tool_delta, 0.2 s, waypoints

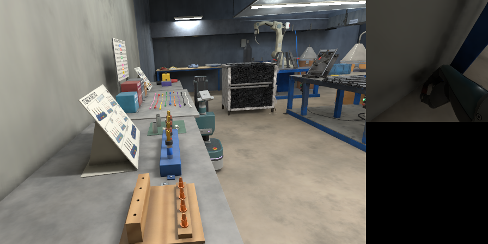R -637 1146 2413, -42 90 -9, -53 -16 83, 11, tips 15 27 124, 15 63 126, 6 44 69, -10 41 61, -21 40 55. Base. Camera 1180, -2 29 96, 100 5 0

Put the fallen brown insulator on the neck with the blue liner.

R500500500500500500489t500506498i501495498m500500500r500500500l500500500 B500500500
